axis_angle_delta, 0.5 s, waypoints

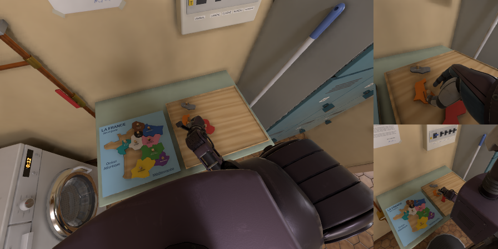R 402 -145 940, 49 28 -83, 49 -87 0, 12, tips 12 22 104, 13 58 105, 5 36 62, -8 34 55, -18 32 50. Camera 109 -23 1545, 43 -15 -89, -34 -94 0

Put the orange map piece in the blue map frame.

position: -0.2 0.2 -0.6; rotation: 0.00 0.03 -1.00 9.2; thumb: 0.0 0.0 0.0; index: 0.0 0.0 0.0; middle: 0.0 0.0 0.0; ring: 0.0 0.0 0.0; little: 0.0 0.0 0.0
